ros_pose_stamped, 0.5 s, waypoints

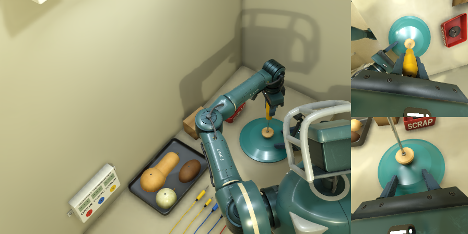R 465 -70 37, 50 56 -66, 74 -67 -1, 64. L 501 -30 196, 0 1 -100, 100 2 0, 27. Base. Camera -491 410 1552, 62 -6 -78, -23 -97 -11
right_pose: {position: {x: 0.4650, y: -0.0698, z: 0.0373}, orientation: {x: -0.833, y: -0.367, z: -0.377, w: 0.170}}
right_gripper: {position: 0.0637}
left_pose: {position: {x: 0.5005, y: -0.0301, z: 0.1959}, orientation: {x: -0.699, y: -0.715, z: -0.004, w: 0.001}}
left_gripper: {position: 0.0270}
base: {forward: 0.0000, left: 0.0000, turn_left: 0.000}

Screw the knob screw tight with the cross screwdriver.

right_pose: {position: {x: 0.4647, y: -0.0695, z: 0.0318}, orientation: {x: -0.836, y: -0.368, z: -0.371, w: 0.170}}
left_pose: {position: {x: 0.4992, y: -0.0285, z: 0.1929}, orientation: {x: -0.941, y: -0.339, z: 0.002, w: 0.000}}
left_gripper: {position: 0.0000}
